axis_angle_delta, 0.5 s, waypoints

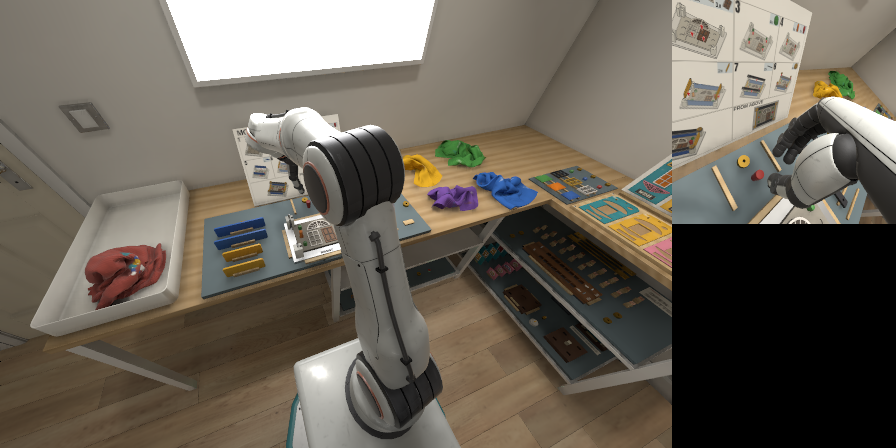R 703 1 128, 0 0 -100, 49 -87 0, 25, tips 21 43 177, 33 90 178, 9 90 178, -14 57 94, -30 55 85. Base. Camera 17 130 669, 64 -23 -74, -34 -94 0

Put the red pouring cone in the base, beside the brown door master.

position: 0.3 -0.1 -2.8; rotation: -0.16 0.21 0.96 0.8; gripper: 2.6; thumb: 0.0 0.0 0.0; index: 0.0 0.0 0.0; middle: 0.0 0.0 0.0; ring: 0.0 0.0 0.0; little: 0.1 0.0 0.0
base: 0.0 0.0 0.0
